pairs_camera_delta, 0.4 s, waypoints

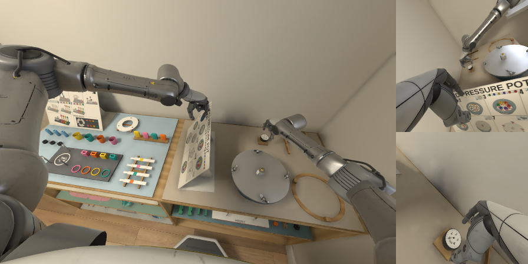R 434 10 924, 0 65 76, -10 -75 65, 46, tips 12 8 134, 16 94 135, 7 47 80, -11 44 71. L 4 -73 688, 0 65 76, -93 27 -23, 24, tips 14 -23 135, 17 -79 136, 7 -47 80, -11 -44 71. Base. Camera 1628, 0 -65 -76

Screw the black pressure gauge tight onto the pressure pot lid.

R: position x=-1 y=+3 z=+2 rotation rx=+0.0 ry=+0.0 rz=+0.2 thumb thumb_x=+0 thumb_y=+1 thumb_z=+0 index index_x=+0 index_y=-2 index_z=+0 middle middle_x=+0 middle_y=+0 middle_z=+0 ring ring_x=+0 ring_y=+0 ring_z=+0 | L: position x=+0 y=+0 z=+0 rotation rx=+0.2 ry=-0.1 rz=+0.1 grip=-1 thumb thumb_x=+0 thumb_y=+0 thumb_z=+0 index index_x=+0 index_y=+0 index_z=+0 middle middle_x=+0 middle_y=+1 middle_z=+0 ring ring_x=+0 ring_y=+0 ring_z=+0 | base forward=+0 left=+0 turn_left=+0.0
